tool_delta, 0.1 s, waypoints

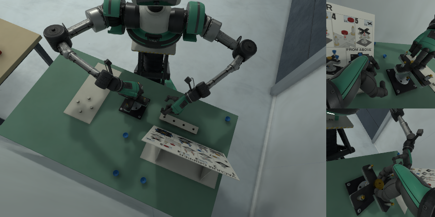R -94 855 422, -1 100 0, 98 1 18, 29, tips 15 26 124, 24 69 125, 7 70 125, -10 41 57, -22 41 51. L 65 878 376, -71 64 29, 38 0 93, 24, tips 16 -20 107, 17 -74 107, 7 -44 74, -9 -40 66, -21 -39 59. Base. Camera 1004, 7 92 37, 100 -8 0

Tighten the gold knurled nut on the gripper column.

R499500500500500596485t501512497i499495499m499497499r500500500l501500500 L499499499500500500501t501501500m500500499r500500499l500500500 B499501500
